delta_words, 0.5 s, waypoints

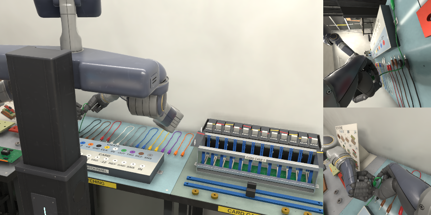R -353 657 1493, -74 64 -21, -14 16 98, 11, tips 14 28 124, 15 65 125, 6 44 75, -10 40 66, -21 39 60. L -360 687 1487, 74 61 27, -34 0 94, 0, tips 18 -38 106, 19 -52 107, 6 -45 62, -10 -43 56, -22 -42 51. Base. Camera 787, 0 39 92, 100 -1 0

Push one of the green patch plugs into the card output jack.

R left 1 near 1 close 8t501506500i501493500m500500500r500500500l500500500 L right 0 tipaway 0t501496498i501505497m500500500r500500500l501501500
